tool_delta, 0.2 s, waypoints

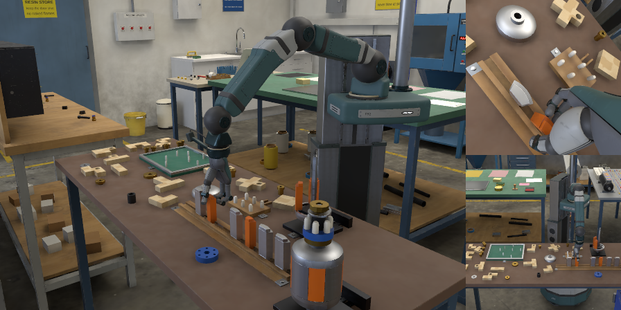R -82 492 1156, -44 80 -41, 58 60 55, 23, tips 15 38 125, 23 75 99, 5 77 104. Base. Camera 569, -1 29 96, 100 2 0

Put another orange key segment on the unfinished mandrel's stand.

R501500501500501501477t504518493i500500500m500500500 B500500500
